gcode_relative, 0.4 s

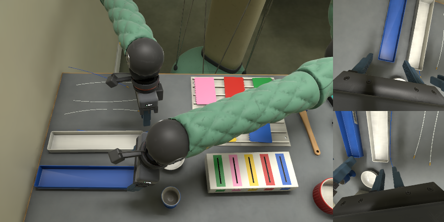R 793 201 927, 23 13 -96, -58 -77 -25, 22. L 927 281 931, 27 -33 -91, -78 -63 0, 84. Camera 1029 472 1590, -38 -31 -87, -64 77 1

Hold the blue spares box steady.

T1 G91 G1 X1.8 Y2.3 Z-21.6 A-3.2 B5.7 C-0.2 S15.3
T2 G91 G1 X5.7 Y-4.4 Z-23.0 A0.0 B0.0 C0.0 S79.9
